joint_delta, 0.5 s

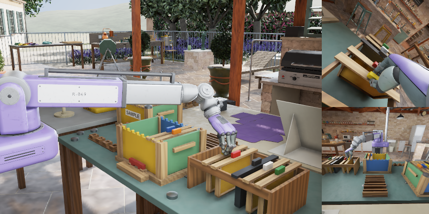R joints 23 85 187 -36 -72 74, 676 -374 934, 0 0 -100, 0 -100 0, 8, tips 15 37 122, 21 60 122, 4 61 123, -12 66 120, -28 68 108. Torso joints 691. Base. Camera -246 -1086 1398, 62 74 -25, 76 -65 0

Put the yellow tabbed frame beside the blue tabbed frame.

R500520498503484488492t501520493i499490497m500494498r500500500l500500500 B500500500
